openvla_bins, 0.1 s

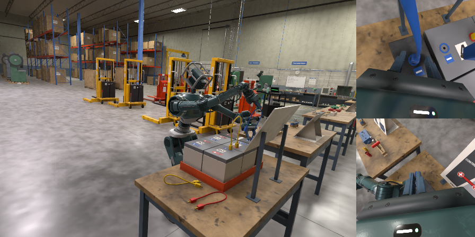R 595 -86 1441, 68 65 35, 27 23 -94, 6. L 563 153 1500, 9 89 -45, -98 -1 -20, 50. Base. Camera 665, 7 -97 -22

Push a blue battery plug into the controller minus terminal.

128 132 125 128 128 128 1 126 120 132 128 128 128 116 128 128 128
